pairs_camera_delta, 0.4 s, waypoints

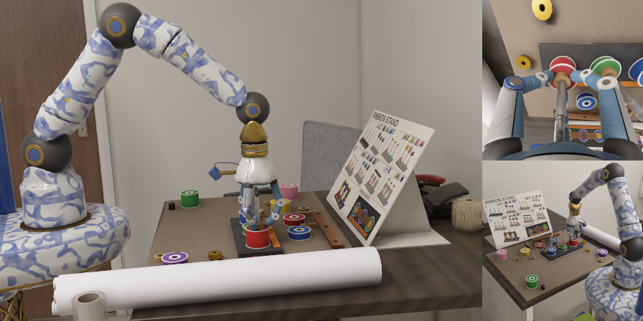R 37 136 1195, 5 98 18, 43 -18 88, 31, tips 0 -24 146, 20 11 146, -20 12 145. Base. Camera 449, -5 -98 -20

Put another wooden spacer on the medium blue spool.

position x=+0 y=-8 z=-2 grip=+6 thumb thumb_x=+0 thumb_y=-3 thumb_z=+0 index index_x=+3 index_y=+2 index_z=+1 middle middle_x=-3 middle_y=+2 middle_z=+1 | base forward=+0 left=+0 turn_left=+0.0
